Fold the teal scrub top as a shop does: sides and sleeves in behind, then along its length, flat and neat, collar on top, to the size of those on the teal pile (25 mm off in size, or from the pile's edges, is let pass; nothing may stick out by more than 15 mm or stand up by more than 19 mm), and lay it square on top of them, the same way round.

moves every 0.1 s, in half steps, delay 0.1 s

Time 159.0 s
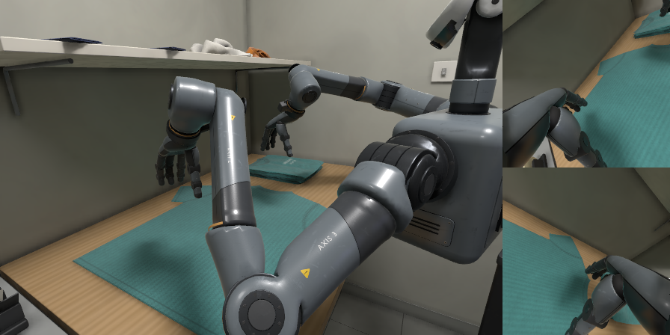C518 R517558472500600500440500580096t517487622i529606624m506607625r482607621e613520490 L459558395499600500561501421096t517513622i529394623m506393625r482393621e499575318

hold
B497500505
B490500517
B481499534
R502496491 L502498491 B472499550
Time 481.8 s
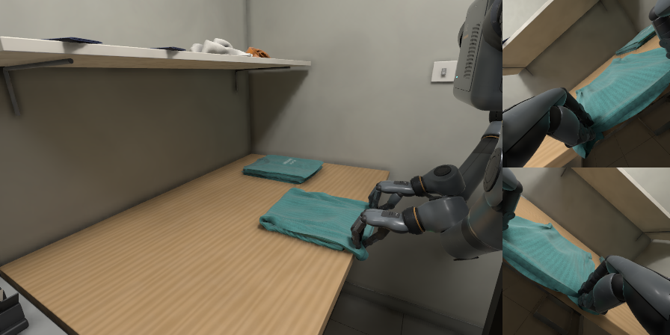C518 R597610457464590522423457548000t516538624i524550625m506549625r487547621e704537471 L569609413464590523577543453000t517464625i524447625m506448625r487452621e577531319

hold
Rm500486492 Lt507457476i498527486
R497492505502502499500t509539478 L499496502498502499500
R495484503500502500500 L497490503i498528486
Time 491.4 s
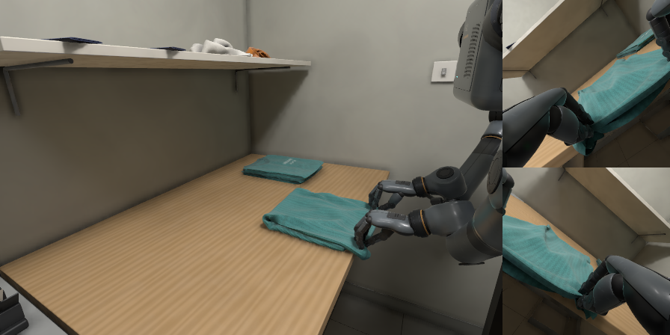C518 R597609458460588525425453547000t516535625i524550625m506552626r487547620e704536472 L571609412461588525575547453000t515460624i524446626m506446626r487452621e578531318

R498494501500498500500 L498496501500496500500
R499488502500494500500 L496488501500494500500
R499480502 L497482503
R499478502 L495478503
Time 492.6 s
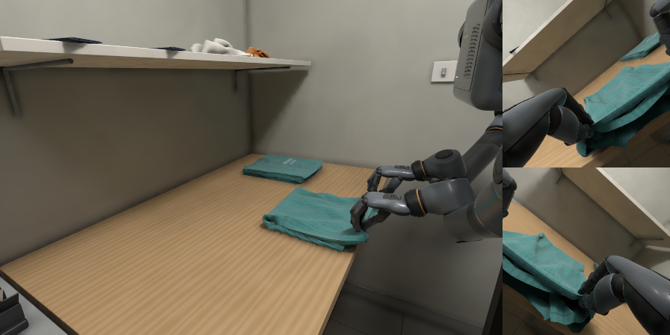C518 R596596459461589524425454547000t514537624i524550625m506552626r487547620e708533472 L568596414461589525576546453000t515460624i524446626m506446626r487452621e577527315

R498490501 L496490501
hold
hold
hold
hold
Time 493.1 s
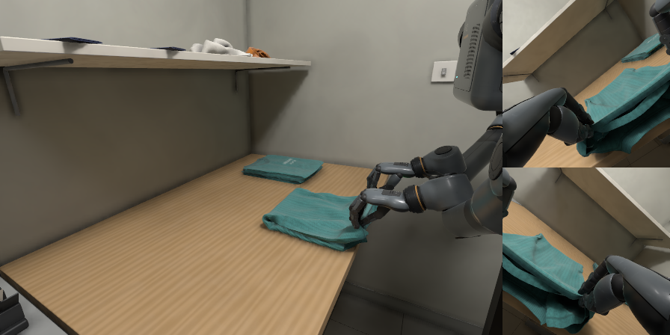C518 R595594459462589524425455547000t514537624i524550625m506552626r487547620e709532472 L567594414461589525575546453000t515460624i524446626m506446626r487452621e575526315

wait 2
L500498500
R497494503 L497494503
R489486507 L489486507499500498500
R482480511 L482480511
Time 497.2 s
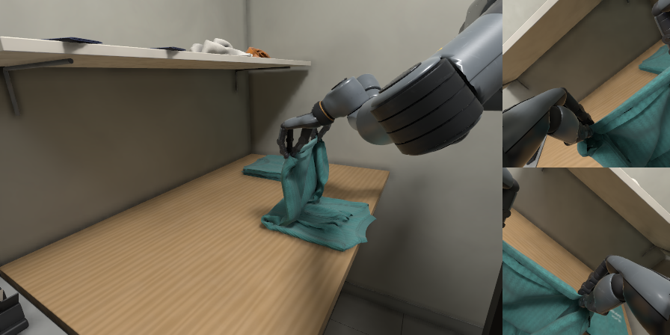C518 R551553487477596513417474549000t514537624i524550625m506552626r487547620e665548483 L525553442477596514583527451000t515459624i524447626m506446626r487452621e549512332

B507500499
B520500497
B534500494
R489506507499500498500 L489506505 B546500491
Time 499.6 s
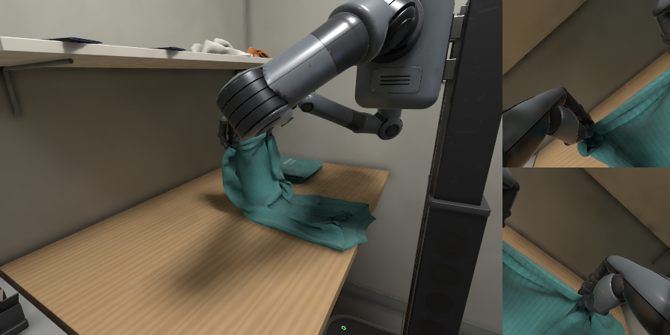C518 R509553518478596515420474554000t514537624i524550625m506552626r487547620e622548508 L480553474479597515580526446000t515459624i524447626m506446626r487452621e497512363

hold
hold
hold
R491506504 L491504504
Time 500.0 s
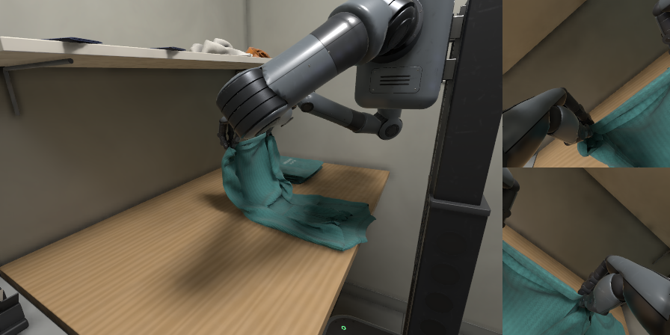C518 R509553518478596515420474554000t514537624i524550625m506552626r487547620e622548508 L480553474479597515580526446000t515459624i524447626m506446626r487452621e497512363

R481512507499500498500 L482510509
R476516510 L476514512
R472516511 L474516511498498501500
R469518514500498500500 L470518512
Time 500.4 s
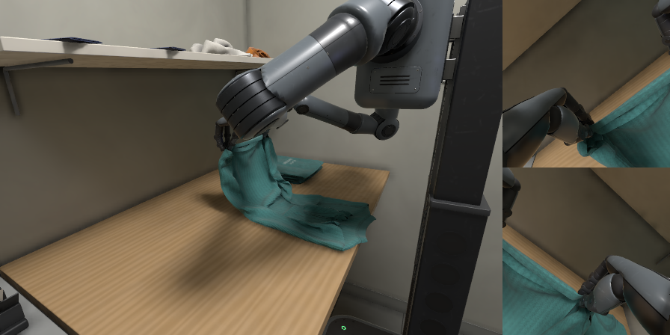C518 R505555520479597514420475554000t514537624i524550625m506552626r487547620e619548508 L476555476479597515580526446000t515459624i524447626m506446626r487452621e497513365

R467520515 L469520514499498498500
R465520515500498500500 L469520514
R465520517 L466520513
R465520517498498501500 L467520515500498500500e494500516
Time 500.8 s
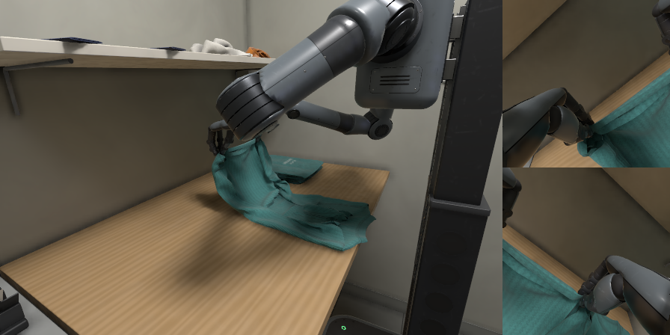C518 R498560523479597514419475553000t514537624i524550625m506552626r487547620e614548510 L469560479480597513581524447000t515459624i524447626m506446626r487452621e497514368

R465520515 L467518515
R467520515500498500500 L471518514
R471516514 L474518511
R476514510 L478514510500498500500
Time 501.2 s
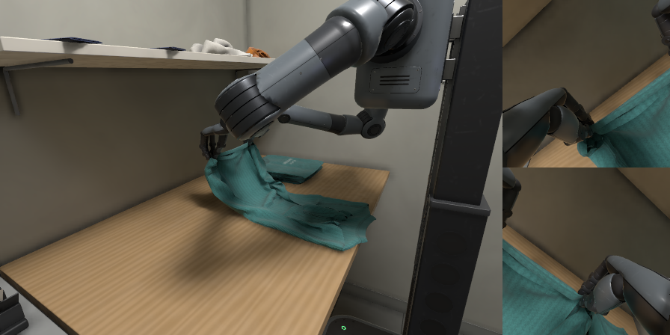C518 R490564527479597513418476552000t514537624i524550625m506552626r487547620e608547511 L462564483480597513582524448000t515459624i524447626m506446626r487452621e496515372

R479510507500500500500 L481510507
R489506505 L489506505
hold
hold
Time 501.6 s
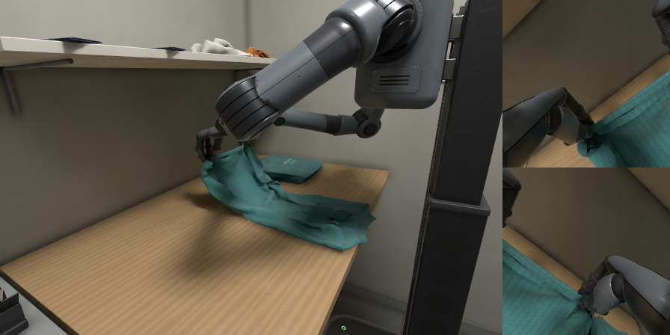C518 R486566528480597513418476552000t514537624i524550625m506552626r487547620e604547511 L459566484480597513582524449000t515459624i524447626m506446626r487452621e495516374

hold
hold
hold
R500506500e502504506 L500506500e498502499
R500518500e502516506 L500518500e498516499
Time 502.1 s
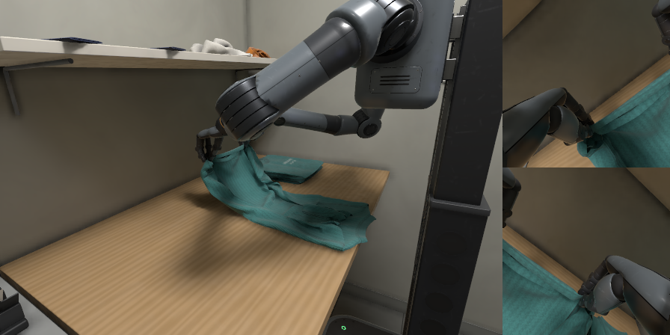C518 R487566528479597513418476552000t514537624i524550625m506552626r487547620e604547511 L459566484479597513582524449000t515459624i524447626m506446626r487452621e495516374

R500534500e501532504 L500534500e500532500
R500546500e502542499 L500546500e502544499
R500552500e501544498 L500552500e502546499
R500548500e501542498 L500548500e502544499
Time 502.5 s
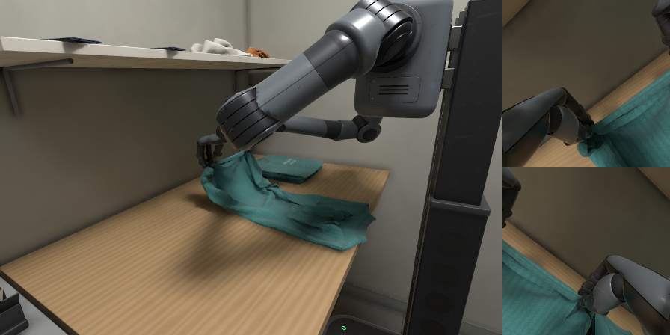C518 R487573528479597513418476552000t514537624i524550625m506552626r487547620e605552512 L459573484480597513582524449000t515459624i524447626m506446626r487452621e495522374

R502542499e500540500 L500542500e502542499
R502538499e500540500 L502536499e500540500
R500540500e500540500 L502538499e500540500
R500540500e500540500 L500540500e500540500
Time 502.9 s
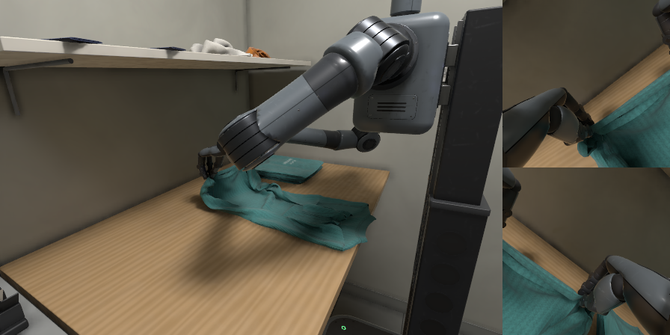C518 R487583528479597513418476552000t514537624i524550625m506552626r487547620e605562512 L459583484480597513582524449000t515459624i524447626m506446626r487452621e496531374

R500538500e500540500 L500540500e500540500
R500536500e498540501 L500536500e498538501
R500530500e497540503 L500530500e498536499
R500516500e497528503 L500516500e498524499
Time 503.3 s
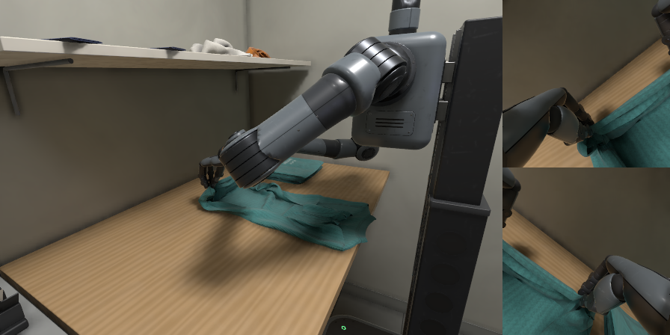C518 R487591528479597513418476552000t514537624i524550625m506552626r487547620e605570512 L459591484480597513582524449000t515459624i524447626m506446626r487452621e496540374

hold
hold
R502502499
hold
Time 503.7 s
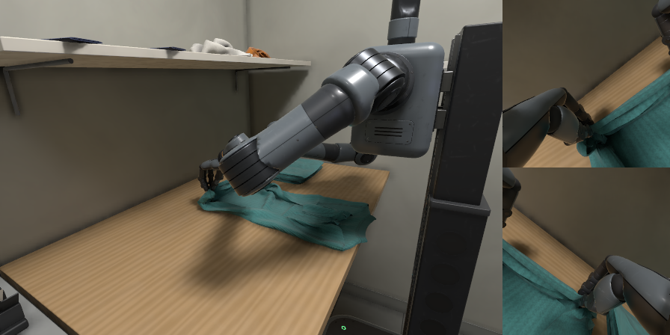C518 R486593528479597513418476552000t514537624i524550625m506552626r487547620e604574512 L459593484479597513582524449000t515459624i524447626m506446626r487452621e495543374

hold
R495500503497498497500 L495504503499500496500
R487502507497498495500 L487504505497500495500
R482504511496500493500 L480504509496500493500
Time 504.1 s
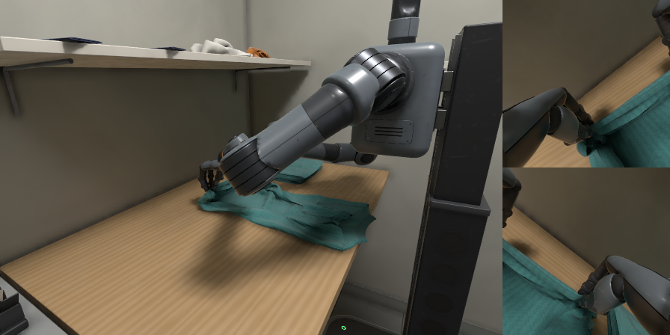C518 R486594528480597512417477551000t514537624i524550625m506552626r487547620e604574513 L458594484481597513583523449000t515459624i524447626m506446626r487452621e495543375

R478506512494500491500 L478504512496500491500
R474506513493500489500 L477506514494500491500
R472508513493500489500 L475506517494500491500
R471508516493500489500 L471508516493500489500
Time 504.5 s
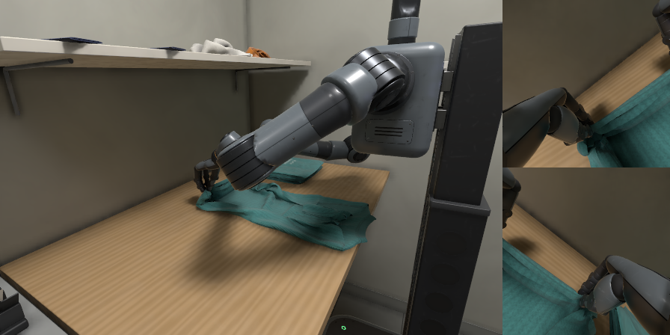C518 R482595531487599508416484552000t514537624i524550625m506552625r487547620e597572514 L454595486486599509584516448000t515459624i524447626m506446626r487452621e493541379

R470510518493500489500 L469510516493500487500
R470512518493500487500 L467512517493500487500
R469514516492500486500 L468512519493500487500
R467514517493500487500 L468514519493500487500e491484544
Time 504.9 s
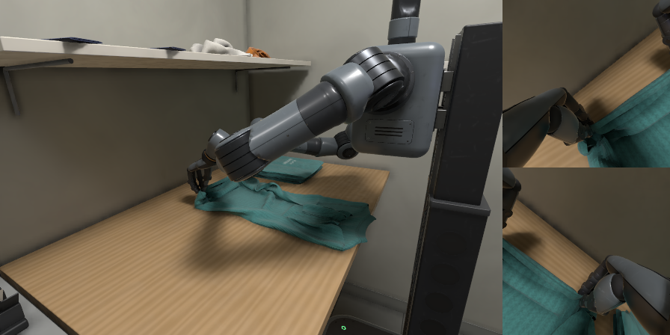C518 R476597534495600503415495553000t514537624i524550625m506552625r487547620e588568516 L448597490495600503585506447000t514459624i524447626m506446626r487452621e491540387

R467516517493500487500 L470516518493500487500
R470516518493500487500 L469516516491500488500
R469518516493500487500 L471518516493500487500
R471518516493498489500 L471516516493500489500
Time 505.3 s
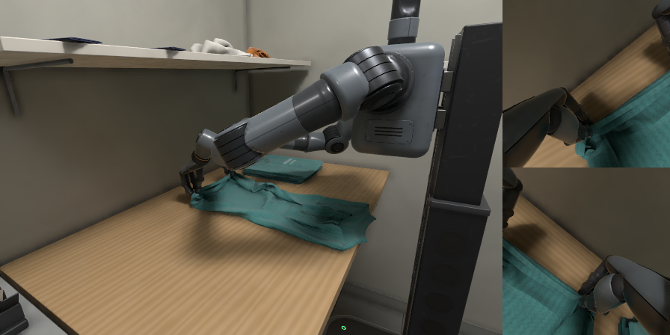C518 R469601538506600497415507553000t514537624i524550625m506552625r487547620e577562516 L441601494505600497585494447000t514459624i524447626m506446626r487452621e490537397

R473518515493500489500 L473516515493500489500
R476518512494500491500 L477518514494500491500
R480516511496500493500 L478516512494500491500
R482514511496500493500 L482514511496500493500
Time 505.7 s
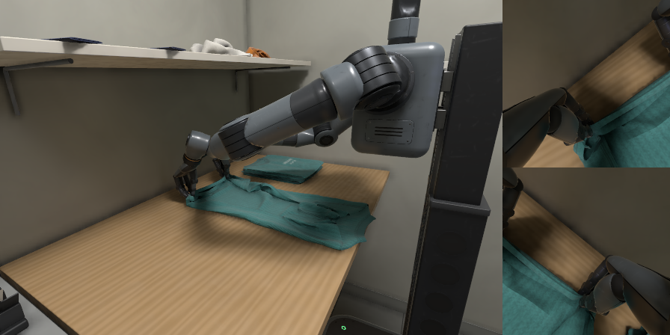C518 R463605541514599491416517552000t514537624i524550625m506552625r487547620e566554516 L436605497514599491584484448000t514459623i524447626m506446626r487452621e492535409

R486510508497500495500 L487510507497500495500
R493506504 L493506504
hold
hold
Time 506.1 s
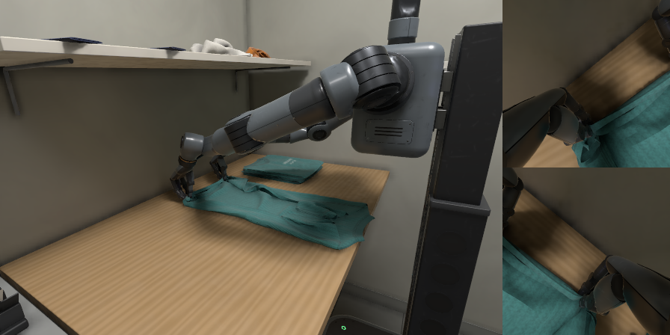C518 R461607543518598489417521552000t514537624i524550625m506552625r487547620e560549515 L433607498518598489583478448000t514458623i524447626m506446626r487452621e494534418

hold
hold
R497502503t509542478i498477488m500487493r500501501 L498504501502500501500t508462478i498526487m500514492
R495502503503500503500t506527488i499489495m500496496r499508501 L497504503503500503500t506477489i499514494m500505496r499493501
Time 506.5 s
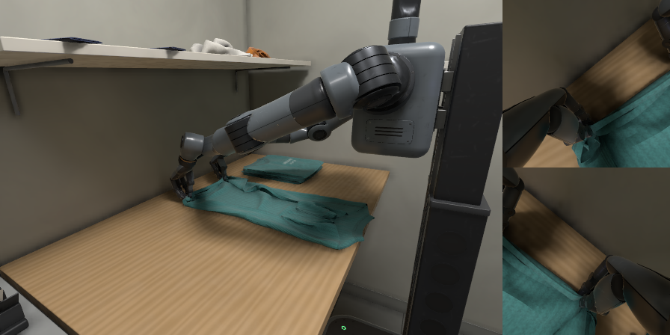C518 R461607543518598489417521552000t514537624i524550625m506552625r487547620e560549514 L433607498518598489583479448000t514458623i524447626m506446626r487452621e494534418

R496502501503500505500t504501498i501510501m500511500r498518502 L495504503503500505500t504503498i501494499m500491498r499484500
R499502502504500507500t503486500i502520500m500514499r498520500 L497502503504500507500t503518500i501485500m500488498r498481501
R497502503504500509500t503483500i502520499m500515499 L498502501504500509500t503521501i502482499m500485499r499488499
R496502501504500509500i501515499m500511500r499508499 L496502501504500509500t501519501i501485499r499491499
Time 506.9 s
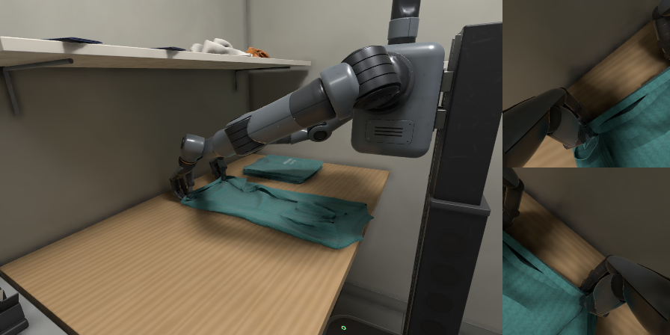C518 R460608543514599491416517552007t516537623i524558625m506561625r486563622e561550515 L432608499515599491583483448005t516461622i525442625m506439624r486439622e494535416

R493502504506500507500t500494500i501505500m500506500 L493502504506500509500t500507500i501494499m500495500
R491502506506500507500t500499500m500502500 L489500507506500509500t500501500i500499500m500499500
R487502507507500511500t500501500 L487502507506500509500i500501500r500498500
R486504510507500511500i500499500 L486502508507500511500
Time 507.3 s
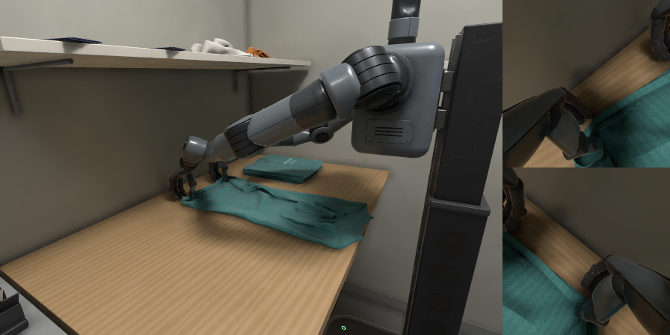C518 R458608544509600495415510552033t517522624i526572625m506571624r485570621e563551515 L430608500508600495584491447033t517478623i526428624m506429624r485430621e494537414

R484502510507500511500 L484502510507500513500i500501500
R482500511507500513500 L482502511507500513500
R482502511507500513500 L482502511507500513500
R484502510507500513500 L484502510507500511500
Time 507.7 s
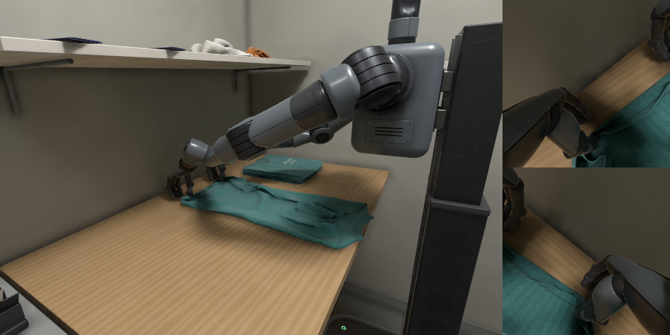C518 R454608547500600500415500553032t517523624i526571625m506571624r485571621e563552514 L426608503499600500585501447032t517477623i526429625m506429624r485429621e495538415

R484498508507500513500 L484500510507500511500
R484498510507500513500 L484498510507500513500
R486496508505500511500 L486496508507500511500
R487494505504500509500 L487494507506500509500
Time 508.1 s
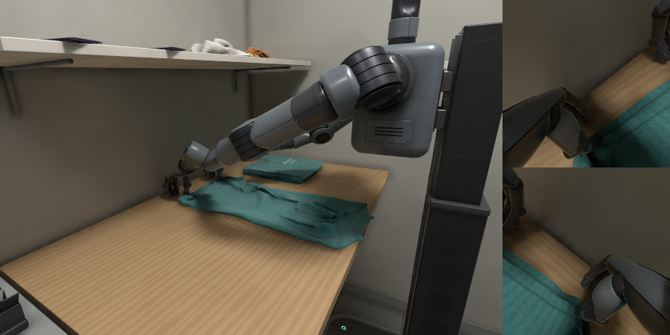C518 R450608549491599506416489552032t517523624i526571625m506571624r485571621e562551514 L422608505491599505584511447032t517477623i526430625m506429624r485429621e497539417

R491488506504500509500 L489488507506500509500
R493482504506500509500 L495482505504500509500
R501476502 L498474501504500507500e486494479
R506470498503500503500 L503470497
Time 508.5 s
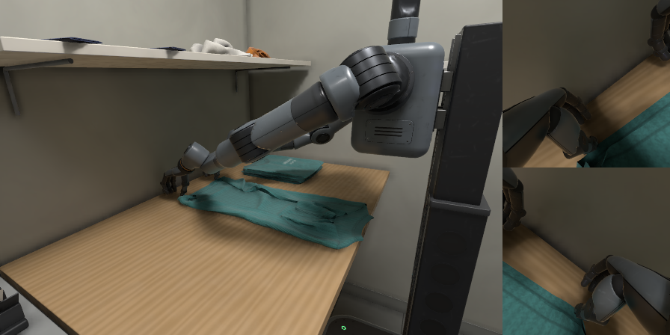C518 R448606551485598509416482552032t517523624i526571625m506571624r485571621e563552514 L420606507485598509583518448032t517477623i526430625m506429624r485429621e497540416

R514462492 L512464489
R523460486501500502500 L523460486
R525462485 L527462483501500502500
R525464485e527514516 L525464483
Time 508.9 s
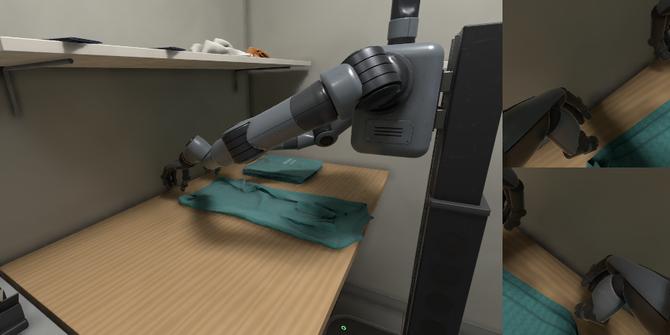C518 R450598549483598511417479551032t517523624i526571625m506571624r485571621e568556516 L423598505483598511583520448032t517477623i526430625m506429624r485429621e493538408

R527464483 L527464483
R530464482 L528464480499500498500
R533460477 L533462477
R537460476 L537460476e490484455
